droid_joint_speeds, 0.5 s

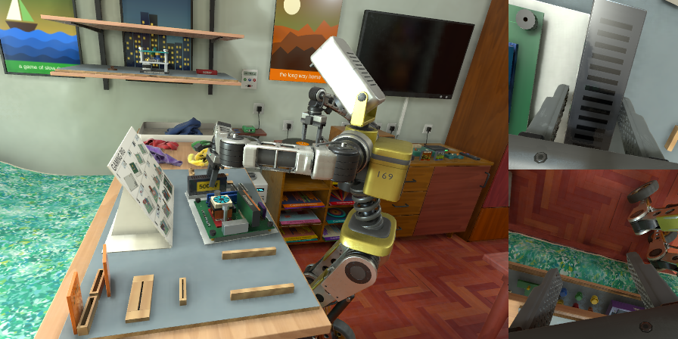R joints 91 78 -63 131 -70 111 -15, 291 -299 208, 0 0 -100, -95 32 0, 69. L joints 90 26 -92 79 -101 91 -76, 542 147 81, 13 16 -98, 77 -64 0, 51. Torso joints 404. Base. Camera -80 1020 558, 41 -83 -36, -88 -47 8

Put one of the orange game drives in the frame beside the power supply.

[0.00, -0.01, 0.00, 0.00, 0.00, 0.00, 0.01, 0.37, 0.31, 0.25, 0.14, 0.17, 0.19, 0.32, -0.12, 0.54, 0.000, 0.000, 0.000, 0.000]
